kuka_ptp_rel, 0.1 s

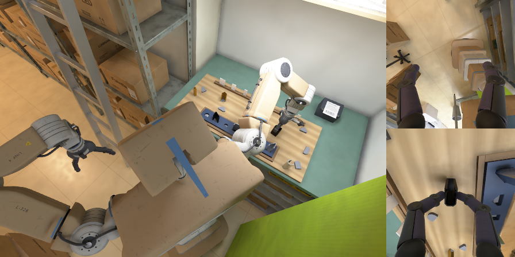R joints 126 46 100 100 50 18 16, 93 -661 80, 0 0 -100, -25 97 0, 19, tips 0 -18 145, 0 18 146. L joints 133 39 -105 122 -84 34 -99, 318 258 255, 0 0 -100, 0 -100 0, 126, tips 0 75 146, 0 -74 147. Torso joints 540. Base. Camera -139 47 979, 45 -27 -85, -51 -86 0

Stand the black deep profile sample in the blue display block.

R: PTP_REL {A1 0.27, A2 -0.37, A3 -0.46, A4 0.28, A5 0.23, A6 0.20, A7 -0.03}
R: GRIP(2.9)
R: SET_thumb({thumb_x 0.0, thumb_y 1.5, thumb_z -0.9})
R: SET_index({index_x 0.0, index_y -2.3, index_z -1.4})
